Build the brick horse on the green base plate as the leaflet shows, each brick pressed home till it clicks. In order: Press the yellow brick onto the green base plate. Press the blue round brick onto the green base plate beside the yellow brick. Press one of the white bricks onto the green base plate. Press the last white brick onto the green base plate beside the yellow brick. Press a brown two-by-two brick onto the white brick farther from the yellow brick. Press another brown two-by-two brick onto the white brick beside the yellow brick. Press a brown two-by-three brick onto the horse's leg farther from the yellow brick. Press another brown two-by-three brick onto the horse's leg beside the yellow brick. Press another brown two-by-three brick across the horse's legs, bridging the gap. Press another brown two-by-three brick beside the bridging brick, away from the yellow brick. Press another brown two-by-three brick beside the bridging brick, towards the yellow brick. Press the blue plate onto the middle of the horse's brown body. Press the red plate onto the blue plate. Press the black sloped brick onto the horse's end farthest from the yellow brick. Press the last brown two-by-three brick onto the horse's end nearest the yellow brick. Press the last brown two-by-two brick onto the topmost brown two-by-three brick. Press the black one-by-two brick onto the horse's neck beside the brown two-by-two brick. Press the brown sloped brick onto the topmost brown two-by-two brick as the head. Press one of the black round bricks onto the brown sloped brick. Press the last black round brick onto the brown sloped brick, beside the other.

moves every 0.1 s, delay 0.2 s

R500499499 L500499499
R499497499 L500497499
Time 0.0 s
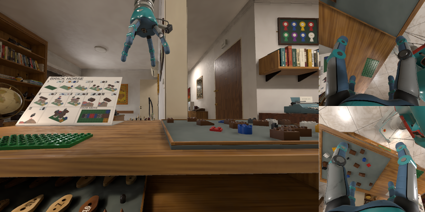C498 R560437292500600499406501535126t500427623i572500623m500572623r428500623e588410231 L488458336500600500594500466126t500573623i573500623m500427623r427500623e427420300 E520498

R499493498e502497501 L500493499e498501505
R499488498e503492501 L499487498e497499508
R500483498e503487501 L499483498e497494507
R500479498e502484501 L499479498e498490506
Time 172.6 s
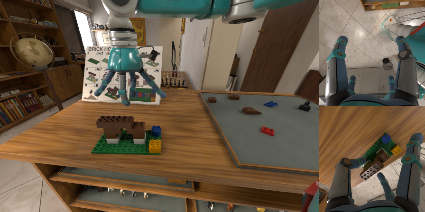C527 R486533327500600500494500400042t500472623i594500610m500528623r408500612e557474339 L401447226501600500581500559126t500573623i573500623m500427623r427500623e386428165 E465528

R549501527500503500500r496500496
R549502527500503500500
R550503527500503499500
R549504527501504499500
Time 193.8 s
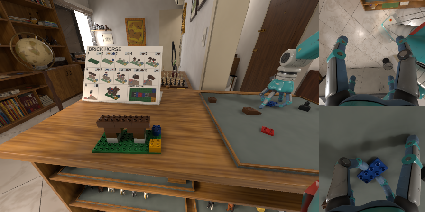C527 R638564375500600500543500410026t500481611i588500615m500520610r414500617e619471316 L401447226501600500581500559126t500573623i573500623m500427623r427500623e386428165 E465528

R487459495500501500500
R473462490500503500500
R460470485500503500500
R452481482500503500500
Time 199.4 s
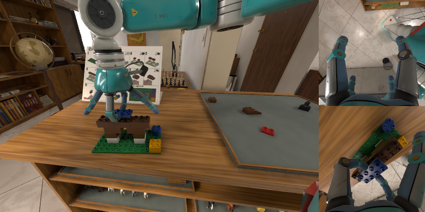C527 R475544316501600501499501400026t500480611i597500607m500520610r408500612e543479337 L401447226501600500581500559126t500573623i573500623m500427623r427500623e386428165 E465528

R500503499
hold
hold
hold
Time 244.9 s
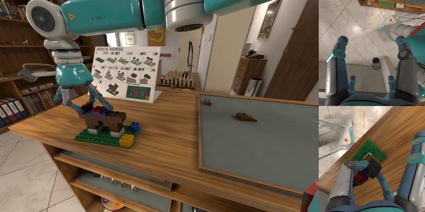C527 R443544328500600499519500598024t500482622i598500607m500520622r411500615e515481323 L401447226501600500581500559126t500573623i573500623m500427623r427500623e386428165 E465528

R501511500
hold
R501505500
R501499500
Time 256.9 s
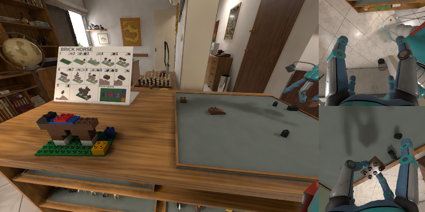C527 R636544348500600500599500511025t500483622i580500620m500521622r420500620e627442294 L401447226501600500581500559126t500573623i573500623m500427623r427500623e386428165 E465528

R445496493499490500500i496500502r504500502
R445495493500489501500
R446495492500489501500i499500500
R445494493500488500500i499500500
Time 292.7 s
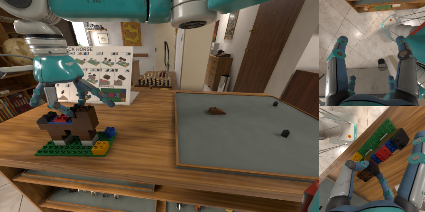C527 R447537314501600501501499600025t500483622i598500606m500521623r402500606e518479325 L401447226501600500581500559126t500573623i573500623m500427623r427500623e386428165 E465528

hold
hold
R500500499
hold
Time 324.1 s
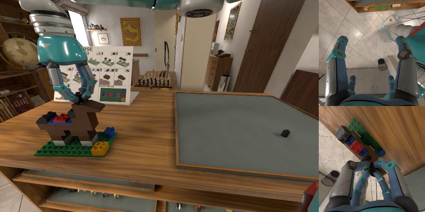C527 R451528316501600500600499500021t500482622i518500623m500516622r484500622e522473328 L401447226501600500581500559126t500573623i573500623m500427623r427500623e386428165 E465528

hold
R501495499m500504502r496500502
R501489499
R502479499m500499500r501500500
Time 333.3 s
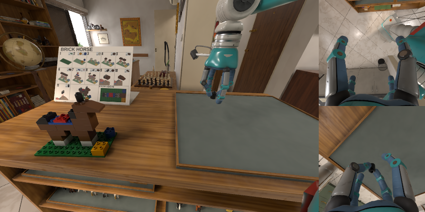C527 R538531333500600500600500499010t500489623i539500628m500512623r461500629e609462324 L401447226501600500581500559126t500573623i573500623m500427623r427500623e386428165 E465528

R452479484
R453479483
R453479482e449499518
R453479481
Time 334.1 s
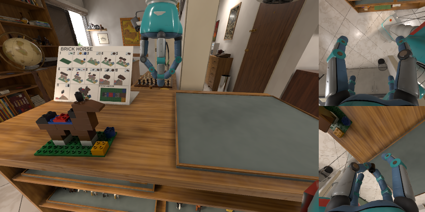C527 R497514318500600500600500499010t500489623i539500628m500512623r461500629e566464339 L401447226501600500581500559126t500573623i573500623m500427623r427500623e386428165 E465528

R450489485
R448493488
R448497491
R450502494
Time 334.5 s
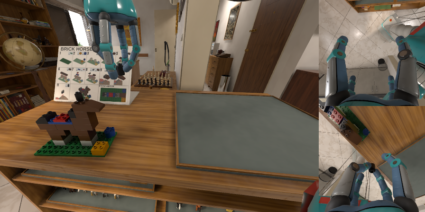C527 R474510312500600500600500499010t500489623i539500628m500512623r461500629e542463336 L401447226501600500581500559126t500573623i573500623m500427623r427500623e386428165 E465528

R453506498500500501500
R463513500
R475517501
R487518501
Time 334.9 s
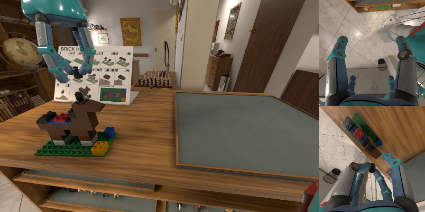C527 R455513311500600500600500499010t500489623i539500628m500512623r461500629e525465329 L401447226501600500581500559126t500573623i573500623m500427623r427500623e386428165 E465528

R496514500
R500508500
R501504499
hold
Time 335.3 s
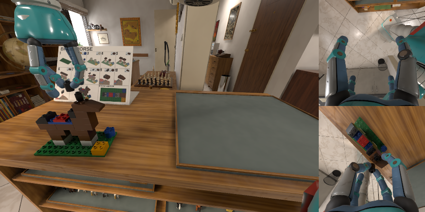C527 R451520311500600500600500499010t500489623i539500628m500512623r461500629e522468328 L401447226501600500581500559126t500573623i573500623m500427623r427500623e386428165 E465528

hold
R501499500
hold
hold
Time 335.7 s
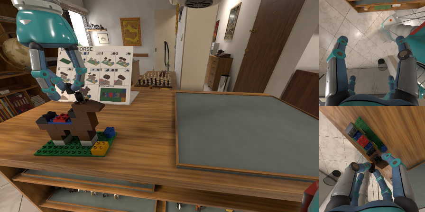C527 R451521311499600500600501499010t500489623i539500628m500512623r461500629e522469328 L401447226501600500581500559126t500573623i573500623m500427623r427500623e386428165 E465528

hold
R500501499500500499500
R500504500500500498500
R500508500
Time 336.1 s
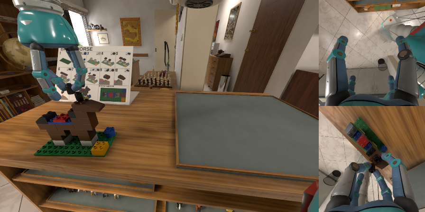C527 R451521311500600500600500499010t500489623i539500628m500512623r461500629e522469328 L401447226501600500581500559126t500573623i573500623m500427623r427500623e386428165 E465528

R500510499
R501509499
R501507500
R500504501
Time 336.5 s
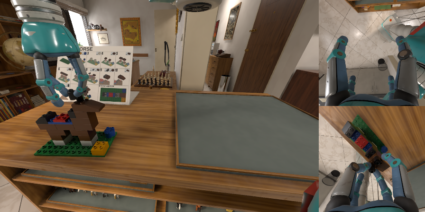C527 R451525311501600500600499499010t500489623i539500628m500512623r461500629e521471328 L401447226501600500581500559126t500573623i573500623m500427623r427500623e386428165 E465528

R500502501
hold
R501501500
hold
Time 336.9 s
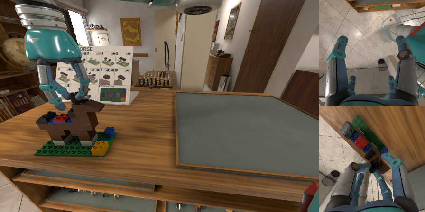C527 R451526312501600500600499499010t500489623i539500628m500512623r461500629e521472328 L401447226501600500581500559126t500573623i573500623m500427623r427500623e386428165 E465528

hold
hold
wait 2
R500499501
hold
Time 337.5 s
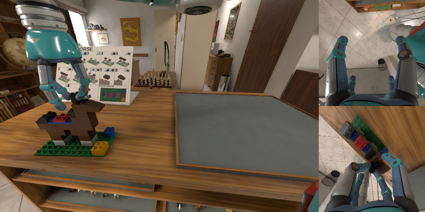C527 R451527312501600500600499499010t500489623i539500628m500512623r461500629e521472328 L401447226501600500581500559126t500573623i573500623m500427623r427500623e386428165 E465528

R500499501
hold
R501499499
R501500499
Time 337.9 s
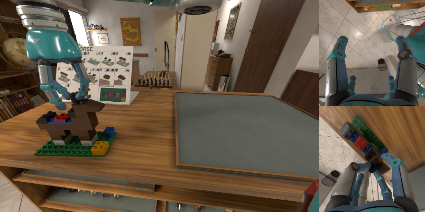C527 R451527312501600500600499499010t500489623i539500628m500512623r461500629e521472328 L401447226501600500581500559126t500573623i573500623m500427623r427500623e386428165 E465528

R501502500
R501503500
hold
R501502499
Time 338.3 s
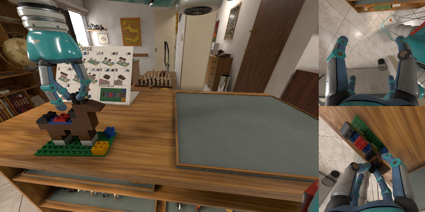C527 R451527312501600500600499499010t500489623i539500628m500512623r461500629e521472328 L401447226501600500581500559126t500573623i573500623m500427623r427500623e386428165 E465528

R501502499
hold
R500502500
hold
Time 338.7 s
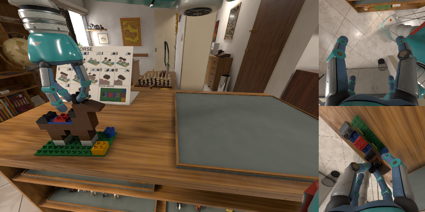C527 R451528312501600500600499499010t500489623i539500628m500512623r461500629e521472328 L401447226501600500581500559126t500573623i573500623m500427623r427500623e386428165 E465528

hold
R501501500
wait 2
Rt500506497i505500500m500491495r495500500
Rt500499500i501500500m500499500r501500500
Rt500498500i501500500m500501500r499500500
Rt500497500i501500499m500503500r499500499
Rt500497500i503500499m500504500r496500499
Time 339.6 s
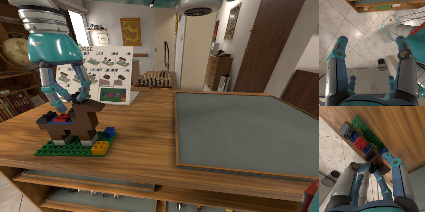C527 R451528312501600500600499499012t500488623i541500628m500513623r460500629e521473328 L401447226501600500581500559126t500573623i573500623m500427623r427500623e386428165 E465528

Rt500490500i502500498m500510501r498500498
R500499499t500483500i503500497m500521501r498500496
Rt500477500i506500496m500531500r496500496
Rt500483500i502500497m500532499r500500497
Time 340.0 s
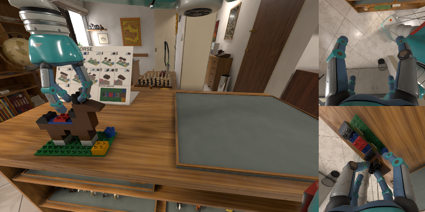C527 R451528312501600500600499499022t500481623i542500627m500516622r458500628e521473328 L401447226501600500581500559126t500573623i573500623m500427623r427500623e386428165 E465528

Ri497500498m500517499r501500498
Ri495500499m500502500r503500499
Rm500494501r503500499
R501496500i497500500
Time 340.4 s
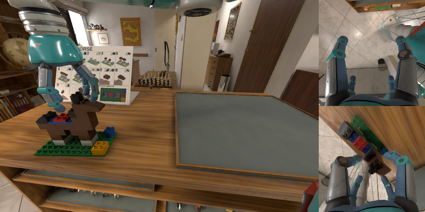C527 R451528312501600500600499499071t500461623i543500624m500546622r458500624e521473328 L401447226501600500581500559126t500573623i573500623m500427623r427500623e386428165 E465528

R501492500
R500487499
R500482499
R501483501
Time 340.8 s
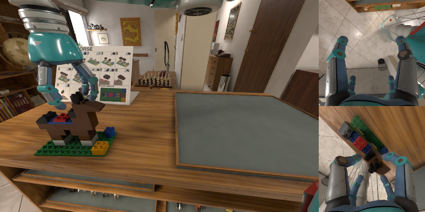C527 R451526312501600500600499499065t500461623i540500623m500540623r460500623e521471328 L401447226501600500581500559126t500573623i573500623m500427623r427500623e386428165 E465528

R502488505500500501500
R501493506
R501497503500500501500
hold
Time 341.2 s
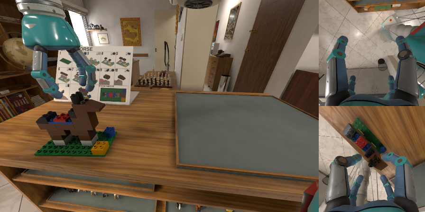C527 R451521314500600500600500499065t500461623i539500623m500539623r460500623e522469328 L401447226501600500581500559126t500573623i573500623m500427623r427500623e386428165 E465528

hold
hold
Rt500505500i495500500m500495500r505500500
hold
R500498499t500505500i495500500m500495500r505500500
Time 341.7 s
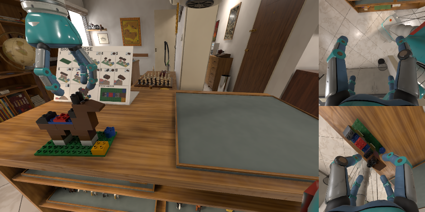C527 R451521314500600500600500499065t500461623i539500623m500539623r460500623e522469328 L401447226501600500581500559126t500573623i573500623m500427623r427500623e386428165 E465528

Rt500506500i494500500m500495500r505500500
Rt500506500i494500500m500495500r505500500
Rt500506500i494500500m500495500r505500500
Rt500506500i494500500m500495500r505500500
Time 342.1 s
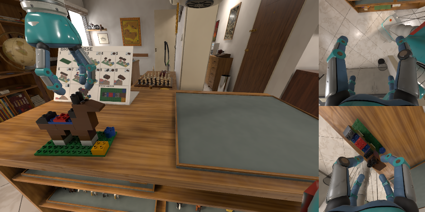C527 R451521314500600500600500499052t500468623i533500624m500533623r466500623e522469328 L401447226501600500581500559126t500573623i573500623m500427623r427500623e386428165 E465528

Rt500506500i494500500m500495500r505500500
Rt500506500i494500500m500495500r505500500
Rt500506500i494500500m500495500r505500500
Rt500506500i494500500m500495500r505500500
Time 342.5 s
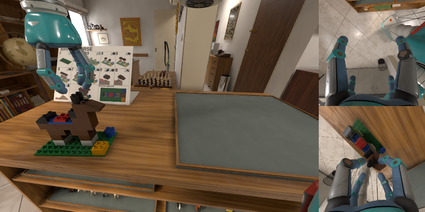C527 R451521314500600500600500499039t500475623i526500624m500528623r472500623e522469328 L401447226501600500581500559126t500573623i573500623m500427623r427500623e386428165 E465528

Rt500506500i494500500m500495500r505500500
Rt500506500i494500500m500495500r505500500
Rt500506500i494500500m500495500r505500500
Rt500506500i494500500m500495500r505500500
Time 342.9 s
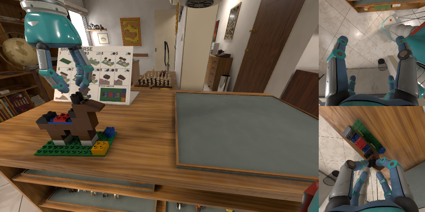C527 R451521314500600500600500499027t500482623i520500624m500523623r477500623e522469328 L401447226501600500581500559126t500573623i573500623m500427623r427500623e386428165 E465528

Rt500506500i494500500m500495500r505500500
Rt500506500i493500500m500495500r505500500
Rt500506500i493500499m500495500r506500500
Rt500506500i493500499m500495500r506500500
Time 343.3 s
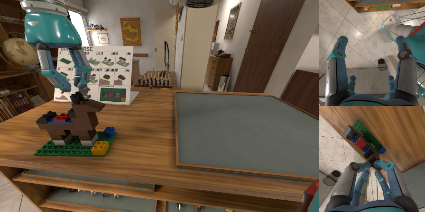C527 R451521314500600500600500499014t500489624i514500624m500517623r483500623e522469328 L401447226501600500581500559126t500573623i573500623m500427623r427500623e386428165 E465528

Rt500505500i493500500m500495500r506500500
Rt500504499i494500499m500494499r506500499
Ri494500499m500494500r506500500
Rm500495500r506500500
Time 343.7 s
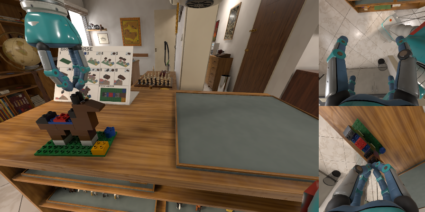C527 R451521314500600500600500499004t500494625i509500625m500512623r489500624e522469328 L401447226501600500581500559126t500573623i573500623m500427623r427500623e386428165 E465528

Rm500495500r506500500
Ri494500497m500496499r504500498
Rt500507496i489500494m500493496r508500495
R501501499m500494496
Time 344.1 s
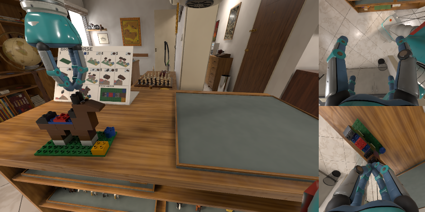C527 R451521314500600500600500499001t500494625i508500626m500508624r491500625e522469328 L401447226501600500581500559126t500573623i573500623m500427623r427500623e386428165 E465528

R501504499t500506497i490500495r508500496
R500505500
R500504500i491500495
R500504499
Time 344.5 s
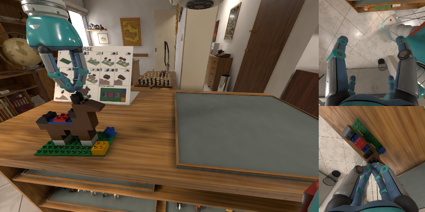C527 R451522314500600500600500499000t500495624i507500625m500507623r492500624e522470328 L401447226501600500581500559126t500573623i573500623m500427623r427500623e386428165 E465528

R500505499r507500496
R500507499
R499509499t500505496i492500496
R499510498
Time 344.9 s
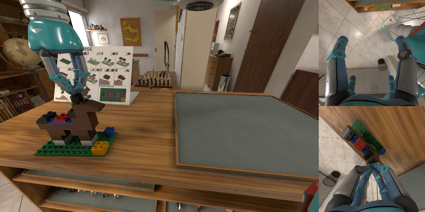C527 R451523314500600501600500499000t500495624i507500624m500507623r492500624e522470329 L401447226501600500581500559126t500573623i573500623m500427623r427500623e386428165 E465528

Ri493500497
R500508499t500504497r506500497
R500503499
R501498498i494500497
R501493498
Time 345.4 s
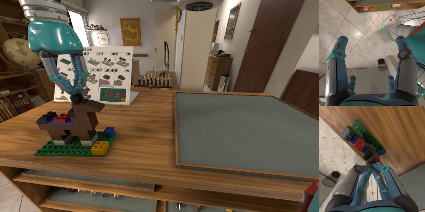C527 R451523314500600501600500499000t500494623i507500624m500507623r492500623e522470329 L401447226501600500581500559126t500573623i573500623m500427623r427500623e386428165 E465528

R501491499
R501491500
hold
hold
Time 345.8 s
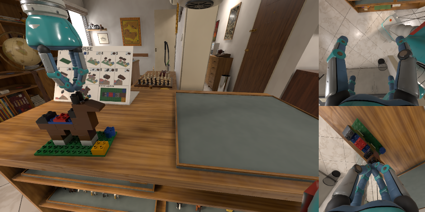C527 R451521314500600500600500499000t500494623i508500624m500507623r492500624e522469328 L401447226501600500581500559126t500573623i573500623m500427623r427500623e386428165 E465528

R500499499
Rt500504497
hold
Ri494500496
Rt500504498i494500497r505500497
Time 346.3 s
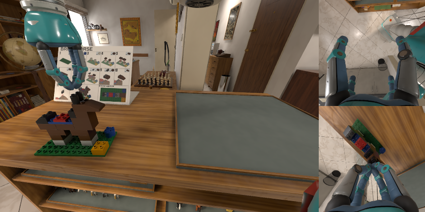C527 R451520314500600500600500499000t500494623i508500624m500507623r492500623e522468328 L401447226501600500581500559126t500573623i573500623m500427623r427500623e386428165 E465528

R501495499t500499500i499500499m500500499r501500499
R502489499t500479503i519500503m500518502r482500502
R506482498t500462502i541500502m500538502r462500502
R512477495t500457499i545500499m500543500r457500499
R522474492t500469497r468500498
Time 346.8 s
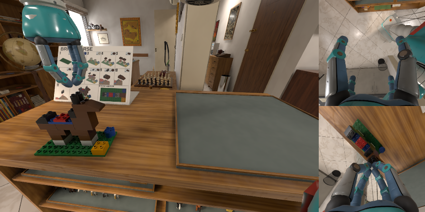C527 R452516314500600500600500499029t500477625i521500626m500520625r479500625e523466329 L401447226501600500581500559126t500573623i573500623m500427623r427500623e386428165 E465528

R532473489i517500496
R539476486t500495499i506500498
R543480484
R544485484m500501500
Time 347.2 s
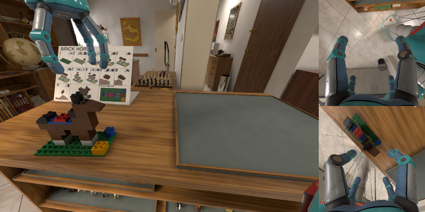C527 R464506310499600501600501499091t500447623i553500624m500551623r448500624e533461333 L401447226501600500581499559126t500573623i573500623m500427623r427500623e386428165 E465528

R545487484t500501500i499500500
R545489484
R545491484
R542493485r501500500
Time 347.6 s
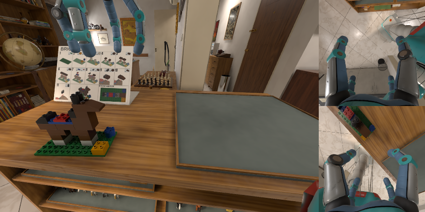C527 R481501304499600501600501499092t500447623i553500623m500552623r447500623e544458336 L401447226501600500581499559126t500573623i573500623m500427623r427500623e386428165 E465528

R536494487i499500500
R528496490
R519497493
R512498496
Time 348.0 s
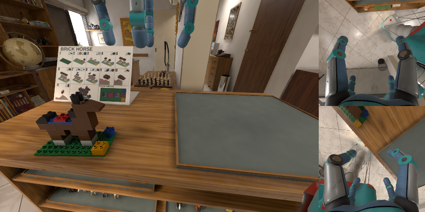C527 R499498298499600500600501499091t500447623i552500623m500552623r448500623e559455338 L401447226501600500581499559126t500573623i573500623m500427623r427500623e386428165 E465528

R506498497
R503498498
hold
hold
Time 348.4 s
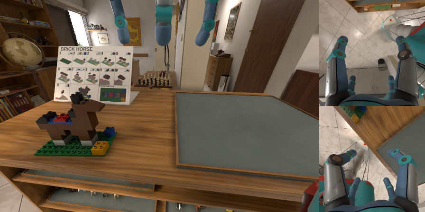C527 R502498296500600500600500499091t500447623i552500623m500552623r448500623e561455338 L401447226501600500581500559126t500573623i573500623m500427623r427500623e386428165 E465528

hold
hold
hold
hold
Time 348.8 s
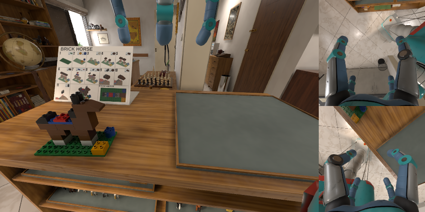C527 R502498297500600500600500499091t500447623i552500623m500552623r448500623e561455338 L401447226501600500581500559126t500573623i573500623m500427623r427500623e386428165 E465528

hold
hold
hold
hold
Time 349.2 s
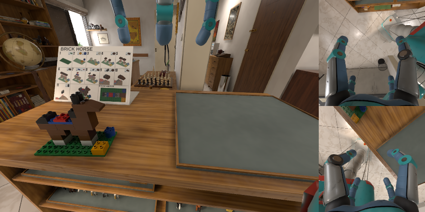C527 R502498297500600500600500499091t500447623i552500623m500552623r448500623e561455338 L401447226501600500581500559126t500573623i573500623m500427623r427500623e386428165 E465528

done
